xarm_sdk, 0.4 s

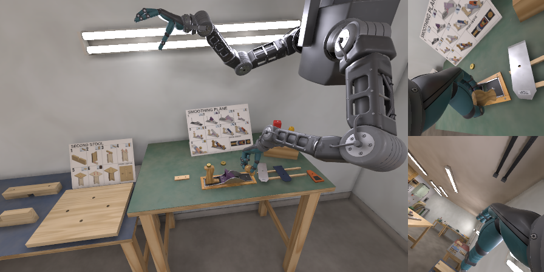R 720 127 699, 74 35 -57, 52 24 82, 96, tips 15 -12 123, 21 106 124, 4 106 125, -13 107 122. L 322 157 95, 22 33 -92, -57 81 16, 33, tips 15 -22 124, 24 -71 125, 6 -68 125, -10 -43 56. Base. Camera 436 903 680, 11 -87 -47, -99 -10 -5
right.set_servo_cartesian([720.0, 126.5, 699.1, 124.8, 0.0, 114.9])
right.set_gripper_position(850)
right.move_thumb(15.0, -12.1, 123.1)
right.move_index(21.1, 105.7, 124.2)
right.move_middle(4.0, 106.4, 125.3)
right.move_ring(-12.5, 106.7, 121.6)
left.set_servo_cartesian([321.5, 157.4, 95.5, 170.3, 21.5, -148.7])
left.set_gripper_position(289)
left.move_thumb(15.3, -22.3, 124.2)
left.move_index(23.6, -71.3, 125.4)
left.move_middle(6.2, -68.4, 124.9)
left.move_ring(-10.4, -42.8, 55.9)
base.move(0.0, 0.0, 0.0)

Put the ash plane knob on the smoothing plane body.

right.move_thumb(14.9, -12.0, 123.1)
right.move_index(21.1, 105.6, 124.2)
right.move_middle(3.9, 106.3, 125.3)
right.move_ring(-12.6, 106.7, 121.6)
left.set_servo_cartesian([319.1, 140.4, 83.4, 172.3, 37.3, -140.3])
left.set_gripper_position(156)
left.move_thumb(17.2, -46.3, 117.7)
left.move_index(21.7, -56.7, 121.7)
left.move_middle(6.0, -59.0, 121.7)
left.move_ring(-10.6, -42.0, 56.6)
base.move(0.2, 0.0, 0.0)
